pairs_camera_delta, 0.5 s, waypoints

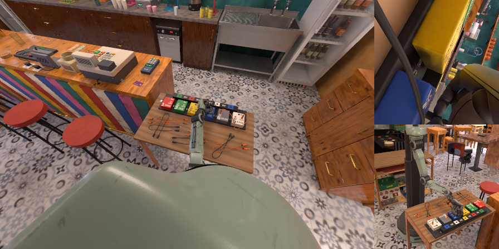R 188 -152 998, 82 -21 54, -50 -70 50, 0, tips 23 42 129, 25 66 131, 8 54 76, -13 52 68. Base. Head 38 57. Camera 817, 0 -55 -83

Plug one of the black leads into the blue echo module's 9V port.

position x=+1 y=+9 z=+12 rotation rx=-0.4 ry=-0.5 rz=+0.4 grip=+1 thumb thumb_x=+4 thumb_y=+25 thumb_z=-15 index index_x=+6 index_y=-24 index_z=-18 middle middle_x=+0 middle_y=+0 middle_z=+0 ring ring_x=+0 ring_y=+0 ring_z=+0 | base forward=+0 left=+0 turn_left=+0.0 | head pan=-0.1 tilt=+0.0
